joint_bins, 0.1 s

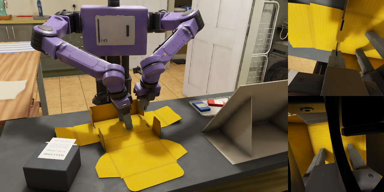R joints 86 17 74 76 -58 -75 -29, 529 -3 17, -5 21 -98, 97 26 0, 62. L joints 101 18 58 76 -27 -90 85, 496 76 63, -32 -8 -94, 23 -97 0, 3. Torso joints 791. Base. Camera 1360 -108 521, -89 19 -42, 20 98 3

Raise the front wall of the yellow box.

128 128 128 128 128 128 128 169 126 128 130 126 127 127 128 49 127 128 128 128
